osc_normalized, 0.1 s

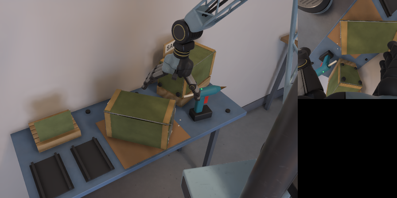R 584 157 289, 4 11 -99, 45 88 12, 152, tips 0 -109 165, 30 109 166, 0 109 166, -30 109 166. Base. Camera -243 426 986, 74 -16 -65, -19 -98 3

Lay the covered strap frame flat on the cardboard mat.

[0.003, 0.006, -0.011, 0.004, 0.013, -0.031, -1.00, 0.000, -0.008, -0.008, 0.000, 0.007, -0.004, 0.000, 0.010, -0.005, 0.000, 0.007, -0.004, 0.000, 0.000, 0.000]
